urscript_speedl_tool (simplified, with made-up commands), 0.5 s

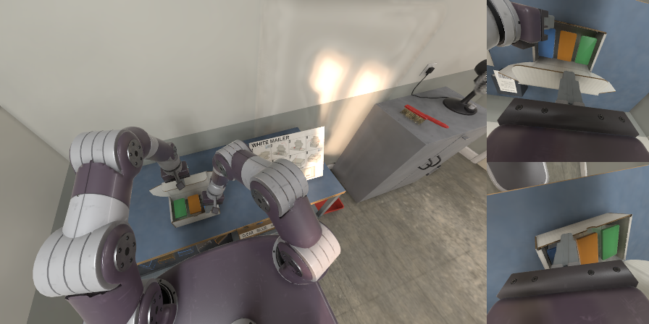R -171 851 353, -34 92 -19, -88 -38 -27, 0. L -261 690 402, -1 100 5, -95 0 -32, 0. Base. Head -18 53. Camera 940, 0 80 60, 100 0 0

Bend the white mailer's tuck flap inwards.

right: speedl(in_tool([0.000, 0.000, 0.000, 0.00, 0.00, 0.00]), a=5)
right: rq_move(254)
left: speedl(in_tool([-0.001, 0.001, 0.123, -0.01, 0.14, 0.00]), a=5)
left: rq_move(254)
set_base([0.000, 0.000, 0.000])
set_head([0.00, 0.00])
